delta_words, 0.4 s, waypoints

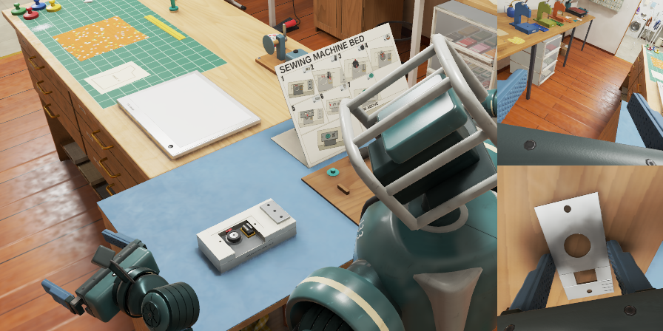R 356 1062 1332, -1 100 -1, 85 0 -52, 58. L -311 678 675, -76 17 63, 63 -7 78, 110. Base. Camera 1082, -5 60 80, 100 8 0

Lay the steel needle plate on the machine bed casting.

R up 16 near 1 tipaway 2 ccw 1 close 10 L right 0 B500500500
